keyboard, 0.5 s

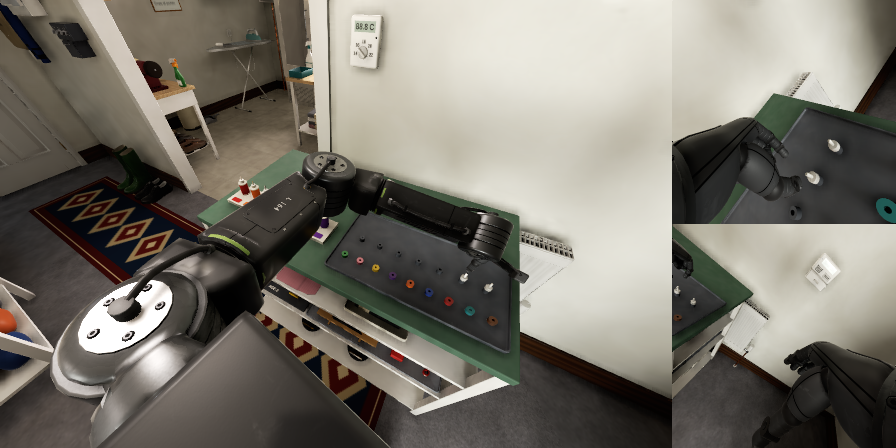R 534 278 -87, 0 100 0, 61 0 79, 81, tips 13 -10 103, 18 89 104, 3 90 105, -11 90 102, -24 88 86. L 342 469 317, 3 100 3, -73 4 -68, 16, tips 13 -19 104, 13 -59 105, 5 -36 62, -9 -34 55, -18 -33 50. Base. Head 38 46. Camera 560, 0 72 70, 100 0 0

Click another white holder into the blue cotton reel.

L> d1 f15 e1 x1
